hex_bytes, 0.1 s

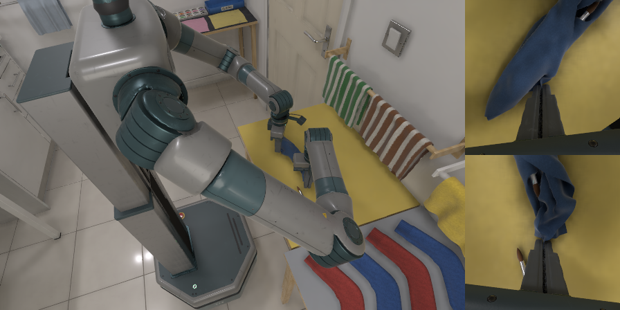R 210 869 544, 0 100 0, 100 0 -8, 2. L 117 867 732, 0 100 0, -29 0 -96, 2. Base. Camera 1641, -7 77 63, 100 9 0

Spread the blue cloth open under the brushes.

800800800800800800FFF7FC7FB807800800800FFF800800800
